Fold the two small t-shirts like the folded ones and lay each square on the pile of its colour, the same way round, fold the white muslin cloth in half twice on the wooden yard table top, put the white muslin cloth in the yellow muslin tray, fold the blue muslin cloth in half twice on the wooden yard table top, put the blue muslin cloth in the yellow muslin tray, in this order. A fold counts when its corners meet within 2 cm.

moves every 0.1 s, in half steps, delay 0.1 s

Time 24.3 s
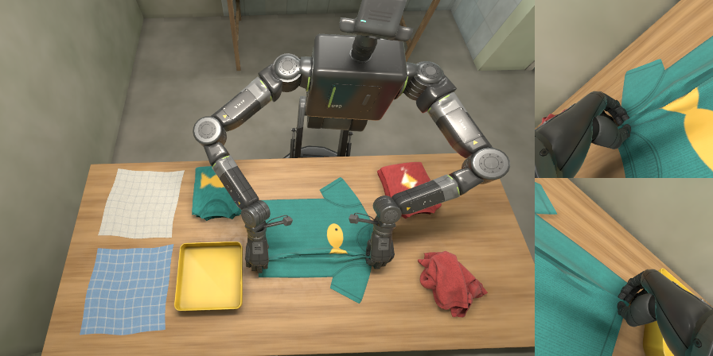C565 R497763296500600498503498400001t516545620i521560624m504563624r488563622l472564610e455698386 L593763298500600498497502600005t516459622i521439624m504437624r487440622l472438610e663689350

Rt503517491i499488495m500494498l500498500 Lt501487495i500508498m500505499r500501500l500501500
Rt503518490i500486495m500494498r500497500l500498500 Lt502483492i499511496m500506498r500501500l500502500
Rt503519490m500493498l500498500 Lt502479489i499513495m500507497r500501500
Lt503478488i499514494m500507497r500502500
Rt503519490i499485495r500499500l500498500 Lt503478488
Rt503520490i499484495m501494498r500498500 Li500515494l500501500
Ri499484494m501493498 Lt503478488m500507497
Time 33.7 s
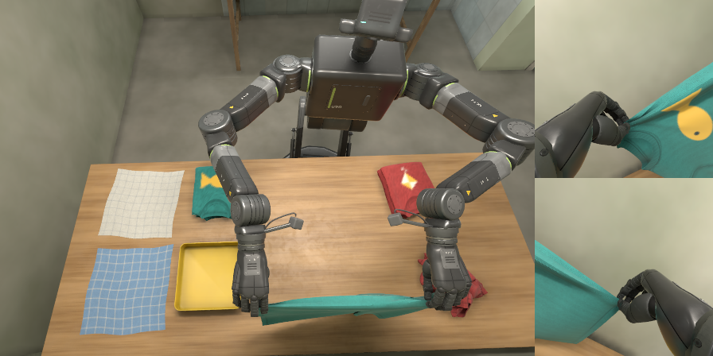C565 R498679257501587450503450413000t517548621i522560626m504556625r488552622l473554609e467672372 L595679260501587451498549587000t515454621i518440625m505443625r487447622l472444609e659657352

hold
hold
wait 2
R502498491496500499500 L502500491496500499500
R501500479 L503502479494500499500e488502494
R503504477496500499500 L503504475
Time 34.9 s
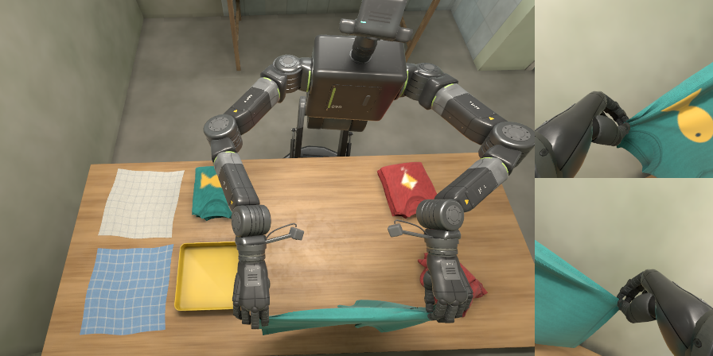C565 R498680251501585447503447416000t517548621i522561626m504556625r488552622l473554609e471673369 L596680253501585447498553585000t515454621i518440625m505443625r487447622l472444609e657659350

R502504500 L502504500
R501506506 L501506506
R499506515 L502506516
R499506523 L501506522
R499506531502500502500 L501506531502500502500
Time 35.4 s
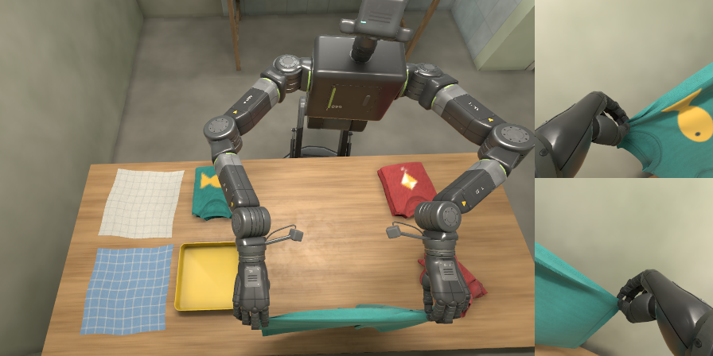C565 R499682251502584446503446416000t517548621i522561626m504556625r488552622l473554609e470675369 L596682254501584446498554584000t515454621i518440625m505443625r487447622l472444609e657660350

R500508535504500501500 L502508534504498501500
R499508539 L501510539
R499510543504500501500 L499510541504500499500e516496509
R499510543e475498524 L501512543e515494511
R501512541504500499500 L499512543504500499500
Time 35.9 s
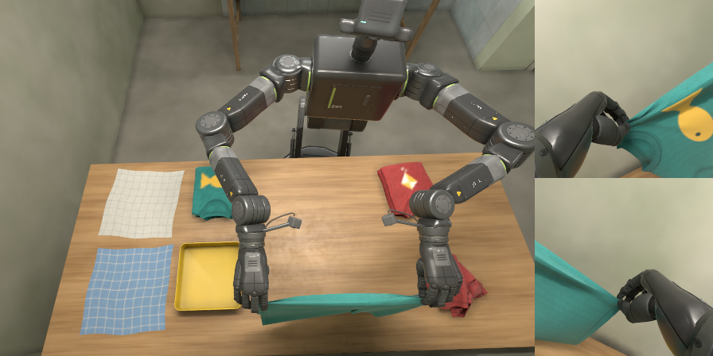C565 R498685260501585448503448415000t517548621i522561626m504556625r488552622l473554609e463677375 L595685262501585448497552585000t515454621i518440625m505443625r487447622l472444609e662660352

R501514539504500499500 L501514539504500501500
R500518537506500501500 L500516537506500501500
R500520535506500501500 L500518535
R500520537 L500520535504500499500
R500524537504500499500 L502524536506500501500
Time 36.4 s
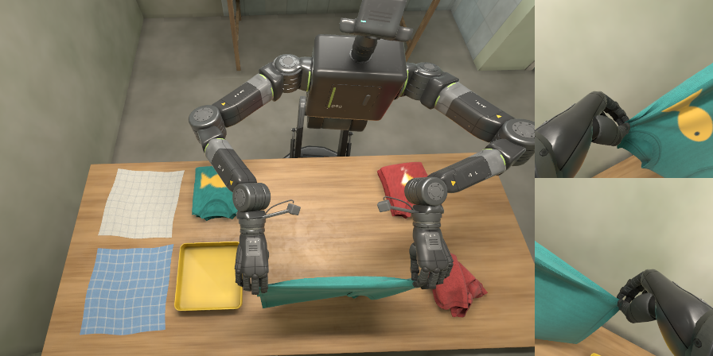C565 R498690270501587451503451413000t517548621i522561626m504556625r488552622l473554609e457678381 L595690273501587451497549587000t515454621i518440625m505443625r487447622l472444609e665660354

R498524537506500501500 L501526539506500501500
R500528537506500501500 L500528537506500501500e509502504
R500528537506500501500 L500530537
R500528537506500501500 L500530537504500499500
R500530537 L500532537506500499500
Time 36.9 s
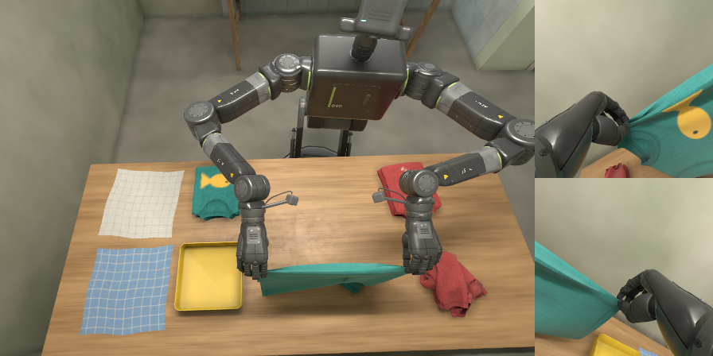C565 R497697279501589455502455411000t517548621i522561626m504556625r488552622l473554609e453680387 L595697282501589455497545589000t515454621i518440625m505443625r487447622l472444609e668662355

R500530537504500501500 L500530537506500501500
R500530537506500501500 L500530537506500501500
R500530537506498499500 L502530534506500501500
R500530535504498499500 L502532534
R500532535504500501500 L500534537504500499500e506508501
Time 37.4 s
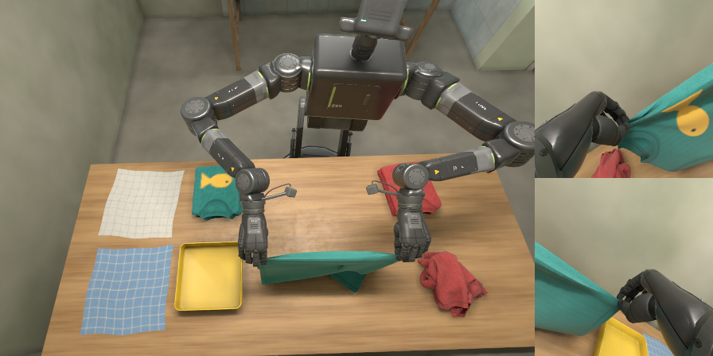C565 R497706288501591459503459409000t517548621i522561626m504556625r488552622l473554609e449683393 L594706291501591459497541591000t515454621i518440625m505443625r487447622l472444609e670665355

R499530533506500501500 L499530533504500499500e502504500
R501518522 L501516520504500499500
L502504508
R502498502
L502498502
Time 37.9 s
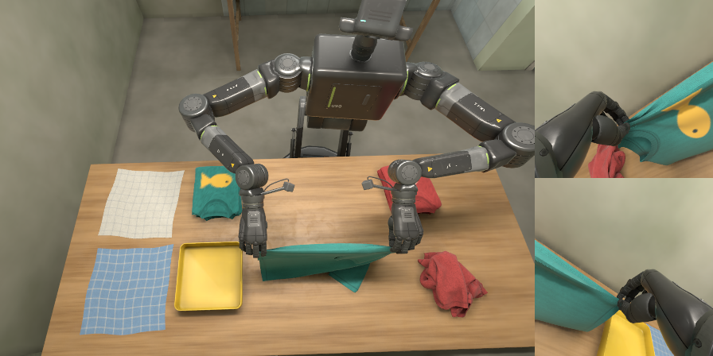C565 R497712295502593462503462407000t517548621i522561626m504556625r488552622l473554609e446685398 L594713298501593462498538592000t515454621i518440625m505443625r487447622l472444609e671667355

hold
hold
hold
hold
hold
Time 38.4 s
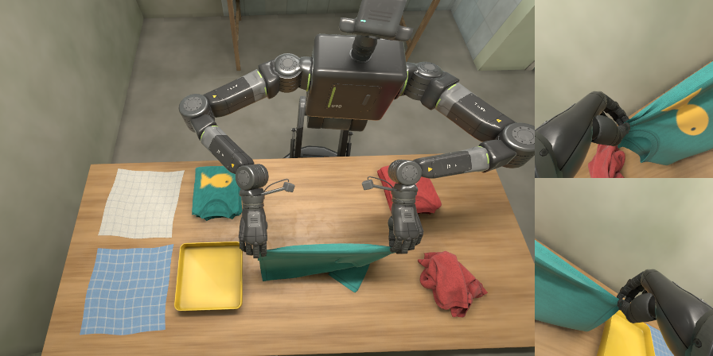C565 R497712295502593462503462407000t517548621i522561626m504556625r488552622l473554609e446685397 L594713297501593462498538593000t515454621i518440625m505443625r487447622l472444609e671667355

R502512516 L502512516502500502500
R500528529502500502500 L501526531504500501500
R500534535504500501500e490502521 L500534537504500501500
R500534535506500501500 L500534535504500499500
R500532535 L501534533504500499500
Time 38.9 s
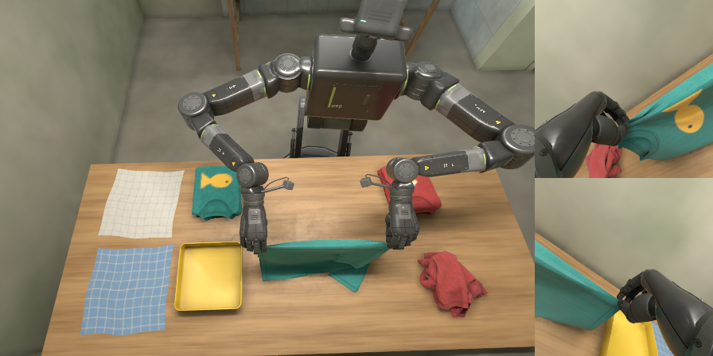C565 R497717299501593464503464407000t517548621i522561626m504556625r488552622l473554609e445686400 L594717302501593464498536593000t515454621i518440625m505443625r487447622l472444609e671669355

R500534535504500501500 L502536534504500501500
R501532533506500499500 L501534533504500501500
R499532533506500501500 L501532533506500501500e495510497
R499532533506500501500 L501532533
R499532533 L500532535506500499500
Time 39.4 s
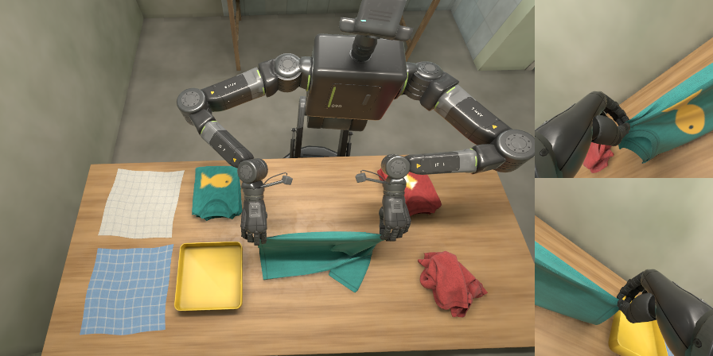C565 R497727308501595468503468405000t517548621i522561626m504556625r488552622l473554609e443687406 L594727311500595468497532595000t515454622i518440625m505443625r487447622l472444609e671673354

R501530533504500501500 L499532533506500501500
R501532533506500501500 L501532533506500501500
R501532531506500501500 L503532530504500501500
R500530529506500501500 L501532531506500499500
R500530529 L500532529506500499500e493512495
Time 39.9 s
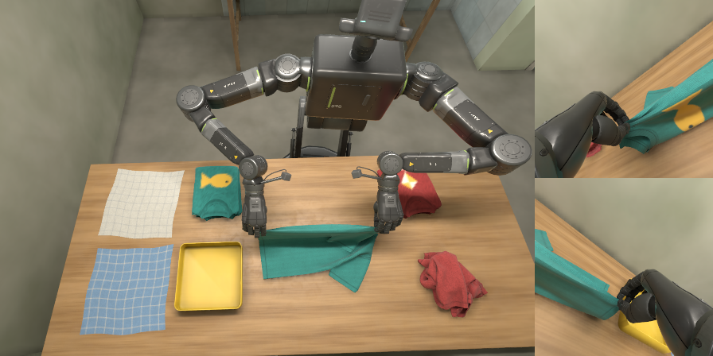C565 R496736316501596473503473404000t517548621i522561626m504556625r488552622l473554609e441689411 L594736319500596473498527596000t515454622i518440625m505443625r487447622l472444609e670678353

R498530529504500499500 L500530529504500501500e493512497
R501528531506500499500 L500528529504500501500
R503528530506500501500 L501528531506500501500
R500526527504500501500 L502526528
R500526527504500501500 L502526526504500499500
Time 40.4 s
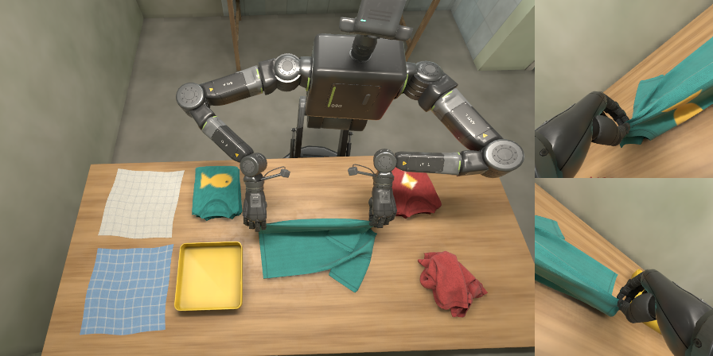C565 R496744324501597477503477403000t517548621i522561626m504556625r488552622l473554609e440690415 L593744327500597478498522597000t515454622i518440625m505443625r487447622l472444609e669683353

R500524529504500501500 L500526529504500499500
R500524529504500501500 L500524529504500501500
R500520527504500499500 L502522528504500501500
R502520528504500499500 L502520526e491510496
R500518529504500501500 L500520529504500499500
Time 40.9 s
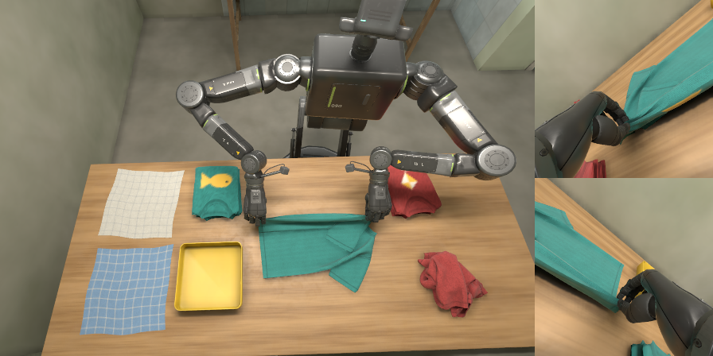C565 R496751331501598481503481402000t517548621i522561626m504556625r488552622l473554609e440691418 L593751334500598481498519598000t515454622i518440625m505443625r487447622l472444609e668688352

R500518529 L500518529
R500516527502500502500 L500516529502500502500
R500514529502500500500 L500516529502500502500
R500514529504500499500 L502516528
R501514531 L502514528502500500500
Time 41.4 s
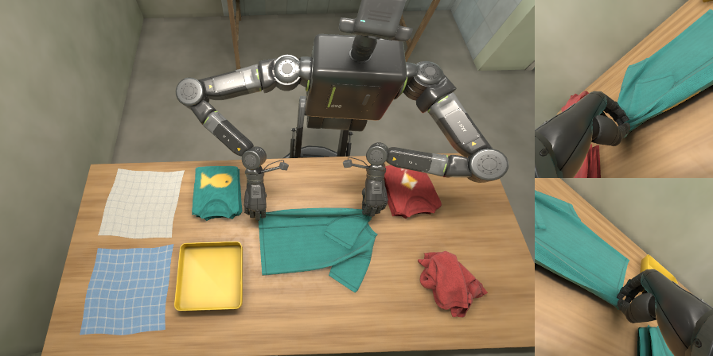C565 R496756338501599483503483401000t517548621i522561626m504556625r488552622l473554609e439691422 L593756341500599484498516599000t515454622i518440625m505443625r487447622l472444609e665692352

R500514529 L501514531504500499500
R500512529502500502500 L500512529e487512497
R501510531 L500512529e487512497
R500510529 L500510529502500500500e487516499
R500506518i497478491 L500506518e494512499
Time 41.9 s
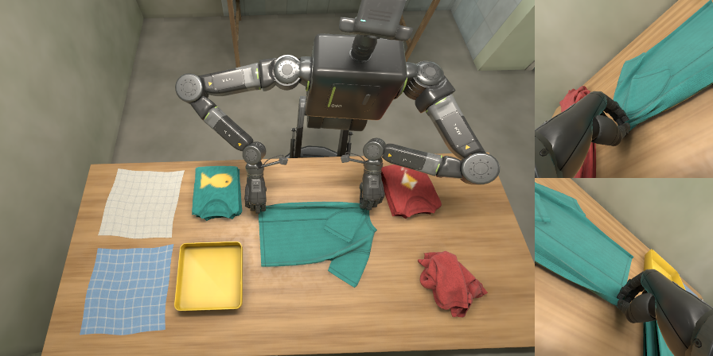C565 R495760346500599486503486401000t517548621i522561626m504556625r488552622l473554609e438690427 L593760349500599485498515599000t515454622i518440625m505443625r487447622l472444609e662697351

R501502506502500500500 L502502508e498504498
Ri499478491
hold
hold
hold
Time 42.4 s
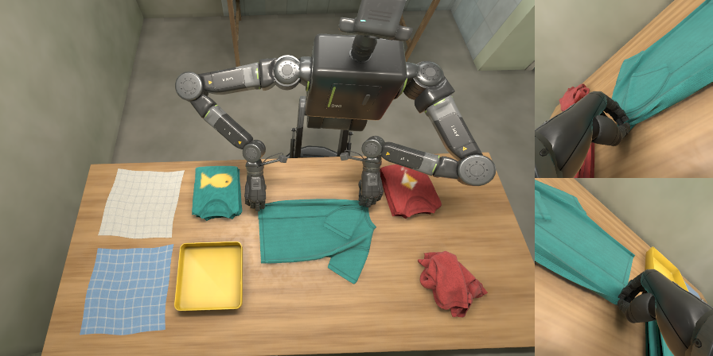C565 R495761348501599486503486401000t517548621i520561626m504556624r488552622l473554609e438690428 L592761351501599486498514599000t515454622i518440625m505443625r487447622l472444609e661698351

L502500500
L503502497
R504498499
hold
hold
hold
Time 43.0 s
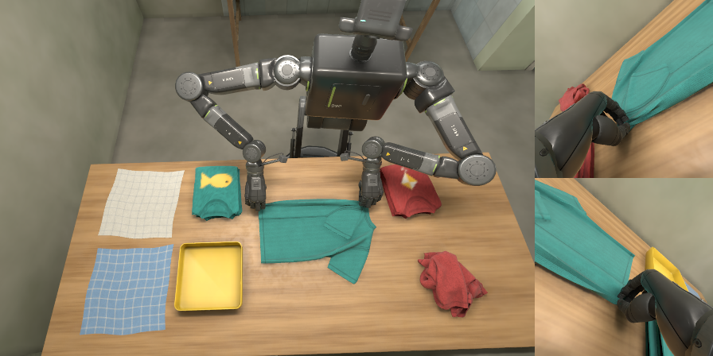C565 R495761348501599486503486401000t518548621i521561626m504555624r488552622l473554609e438690428 L593762351501599486498514599000t515454622i518440625m505443625r487447622l472444609e662698351

R500498502t500518491i499481493m500494498 L502498502t503479489i502518494m500507497
R501498504t500514494i499484494m500496498 L503498503t502483492i502515495m500506498
Rt499508497i499487496m500497499r500501500l500501500 L501500504t501488495i501512496m500505498
R501500504t498497501i499493498m500501500r500505500l500505500 L501500504t500490496i499511496m500504498l500501500
R501500506t497488503i500497499m500503501r500507500l499507500 L501500504t500494498i499508498m500503499r500499500l500499500
R501498506t497488503l500506500 L501498506t499504501i500503499m499500500r500496500l500496500
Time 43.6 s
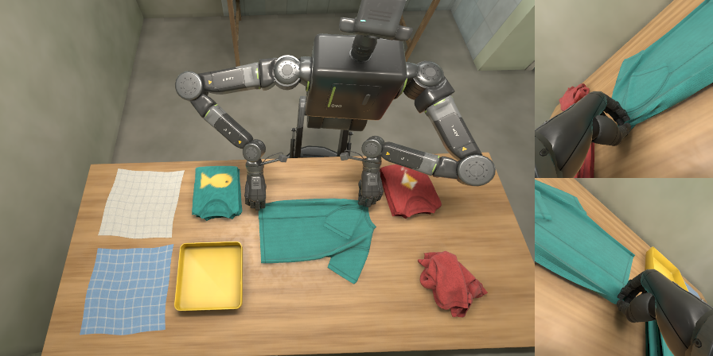C565 R495761349501599486503486401000t517545622i521560626m504556625r488555622l473557609e438690428 L593761352501599486498514599000t516455622i521441625m505443625r487446622l472445609e661698351

R501496506t498486501i500503499m500506500r500506500l500506500 L502498508t499512502i500498500m500496500r500492500l500494500
R501496506t499495500i500502500m500502500r500502500l500502500 L502498508t499510502i500499500m500498500r500495500l501495500
R503498505t500494500i500506500m500506500r500506500l500506500 L501498506t499513501i500493500m500493500r500492500l500493500
R503498505t500498500i500503500m500503500r500503500l500503500 L501498504t499504500i500498500m500498500r500497500l500496500
R503496505t500494500i500506500m500506500r500507500l500507500 L501498504t500507500i500494500m500493500r500493500l500492500
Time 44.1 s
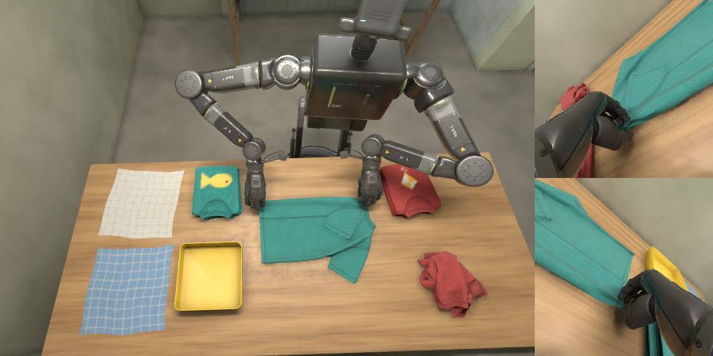C565 R495761350501599486503486401017t515531624i521562625m504563625r488563622l472565610e438689429 L592761353501599486498514599016t515469624i521437625m504438625r487437622l472436609e661699351

R501496504t500498500i500502500m500502500r500502500l500502500 L503498503t500502500i500498500m500498500r500498500l500497500
R500496502t500494500i500506500m500506500r500506500l500506500 L502496502t500506500i500494500m500494500r500494500l500493500
R502492502t500498500i500502500m500502500r500502500l500502500 L502494502t500502500i500498500m500498500r500498500l500498500
R502482500t500495500i500506500m500505500r500505500l500505500 L502484500502500502500t500506500i500494500m500494500r500494500l500495500
R502472500502500500500t500498500i500502500m500502500r500502500l500502500 L502472500t500502500i500498500m500498500r500498500l500498500
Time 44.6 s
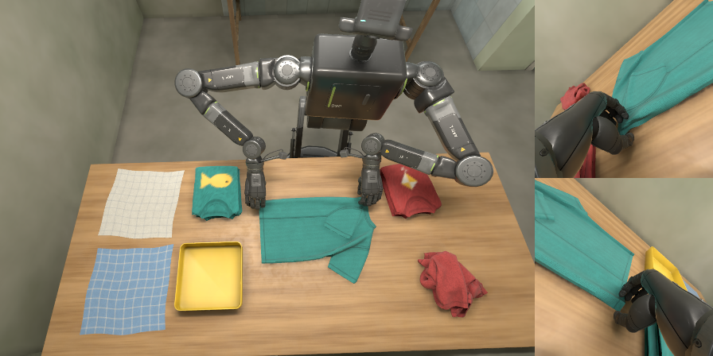C565 R495760351501599486503486401028t515525624i521568625m504569625r488569622l472571610e438688430 L593760354501599486498514599027t515474624i521432625m504432625r487431622l472429610e660699351

R502464498504500501500t500496500i500504500m500504500r500504500l500504500 L502464500504500501500t500505500i500496500m500496500r500496500l500496500e505474497
R502464498504500501500m500502500r500502500 L502464498t500502500e503472495
R502466498504500501500t501497500i500503500m500503500r500503500l501503500 L502468498504500499500t500503500i500497500m500497500r500497500l500497500
R502470498504500501500t501497500 L502472498504500499500t500502500i500498500m500498500r500498500
R504474499 L501476496504500501500
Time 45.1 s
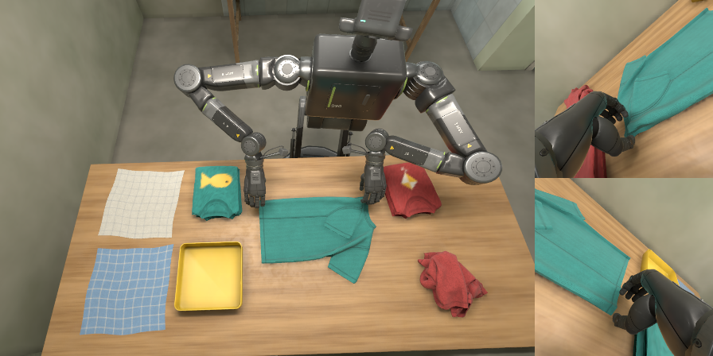C565 R495752351500599490503490401038t515521624i521573625m504573625r488574622l472576610e437686431 L592752354500599490498510599037t515479624i521427625m504427625r487426622l472424610e662694350

R504480499502500500500t500499500i500501500 L501482496
R502488500 L500490498502500500500
hold
L502498500
hold
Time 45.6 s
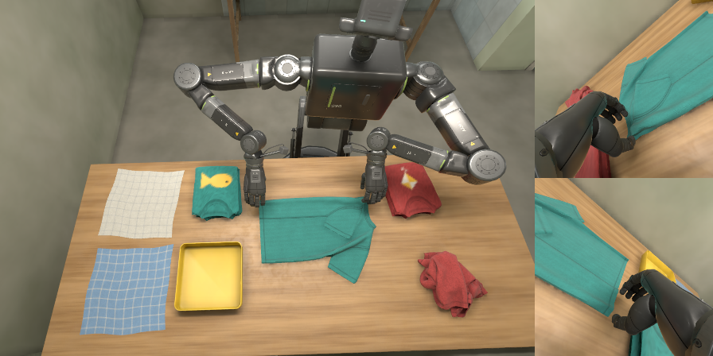C565 R495749351500600491503491400040t515519624i521574625m504574625r488574622l473576610e437685432 L592749353500600492498508600039t515480624i521426625m504426625r487425622l472424610e663691350

R502496498 L502498500
R503494487 L502492491
R503490475 L501486479
R504486464 L499482467
R504482456e504502464 L495478460e511476502
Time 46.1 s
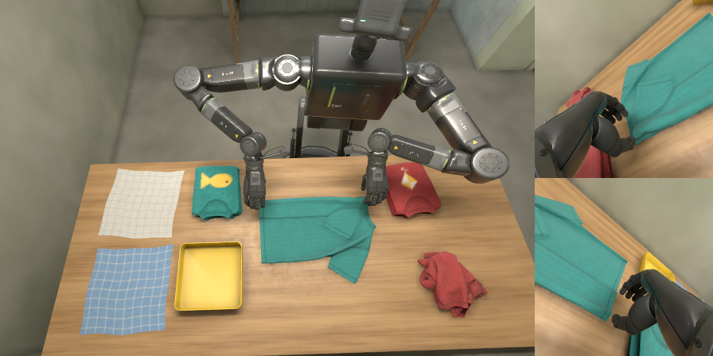C565 R495748347500600491503491400040t515519624i521574625m504574625r488574622l473576610e437686430 L592747350500600491497509600039t515480624i521426625m504426625r487425622l472424610e664690351

R505480448 L493474450e509470502
R502476438 L491472441e511472502
R505478429 L488472429e504474501
R505480423 L484474422e500476498
R506484419 L480480410e495484495
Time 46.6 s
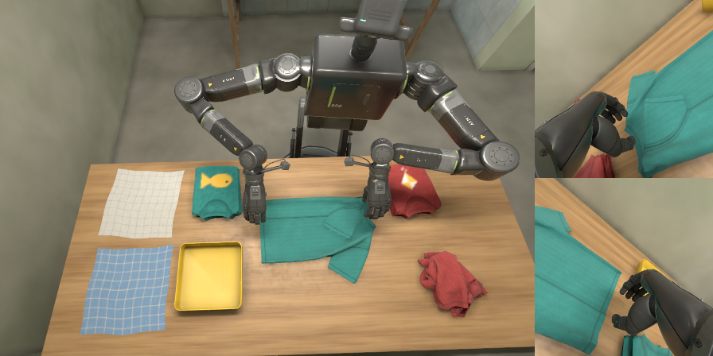C565 R496743331501600491503491400040t515519624i521574625m504574625r488575622l473576610e439687418 L589741335501600492497508600039t515480624i521426625m504426625r487425622l472424610e666683351

R506490419 L476490405500502502500e486490493
R505494421502500502500 L476494403500510502500e484492493
R506498425 L472498402502518502500e486494493
R507500433504500501500 L471500406502526502500
R507500441504500499500 L472500414504530499500
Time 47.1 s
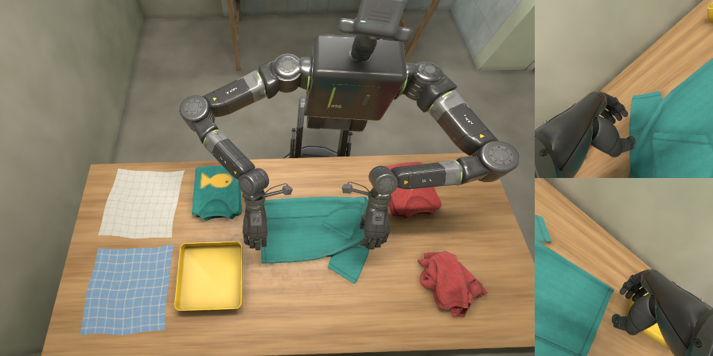C565 R497742310500600494503494400040t515519624i521574625m504574625r488575622l473576610e445690401 L582739309499600494506506600039t515480624i521426625m504426625r487425622l472424610e662680349

R507500449504500501500 L475502426504530499500
R507502457504500501500 L475504436504528501500
R507504468504500501500 L478506448502526502500e475502491
R505504476 L482506457502524500500
R504502483502500500500 L486504466502520500500
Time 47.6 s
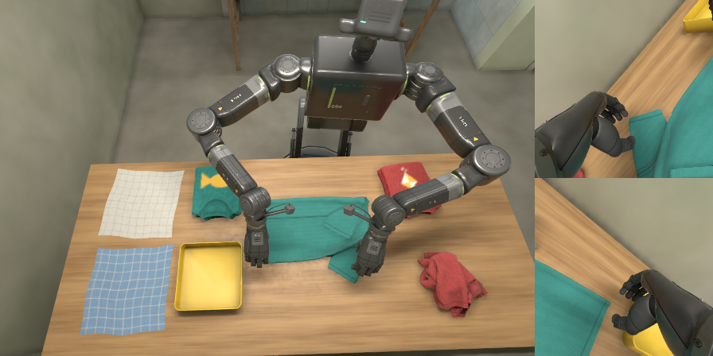C565 R498743298500600499503499400040t515519624i521574625m504574625r488575622l473576610e452691389 L575740291499600499531501595039t515480624i521426625m504426625r487425622l472424610e656681347

R503502487502500500500 L490504474502514500500
L495502487500508500500
R502498500
hold
hold
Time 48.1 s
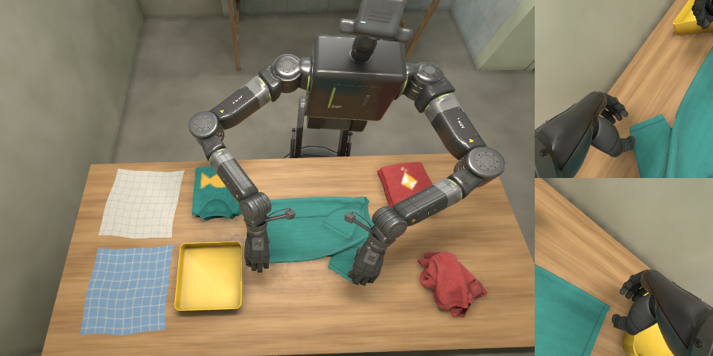C565 R498744295500600500503500400040t515519624i521574625m504574625r488575622l473576610e454692386 L573741286500600500540500592039t515480624i521426625m504426625r487425622l472424610e652681346

L500498502
R502500502 L500500502m500501500
R502506502t500501500i500499500 L500508500500502500500
R503512503t500502500i500498500m500498500r500498500l500499500 L498516500500506500500t500499500i500502500m500502500r500502500l500501500
R505518505t500505500m500499500 L496524501500510500500t501495500i500503500m500501500
R505522505t500502500m500498500r500498500 L496530501498512500500t500498500i500502500m500502500r500502500
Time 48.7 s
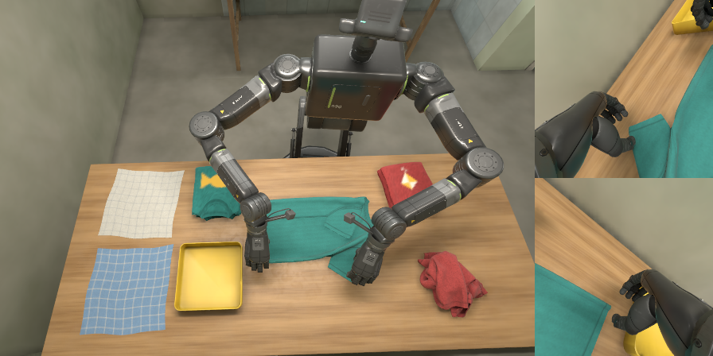C565 R498745296500600500503500400039t515520624i521574625m504574625r488574622l473576610e454692387 L572743286500600500541500591038t515480624i521426625m504427625r487426622l472424610e652683346

R506530507498500500500t500504500i500498500r500498500l500497500 L494536501498514502500t501496500i500502500r500502500l501502500
R506534507t500511498i500493499m500496499r500497500l500496500 L494540499498514502500t501490498i500506499m500504499r500503500l501503500
R506534507t499500500i500499500m500499500l500498500e504510499 L494542499498514500500t500499500i500501500m500501500e490520500
R505536505498500500500t500507498i500496499m500497499l500499500e504510499 L496542499498512500500t500493499i500505499m500503500e490518500
R505532503t500495501i500501501m500499501 L498536500t499504501i500499500m500500501
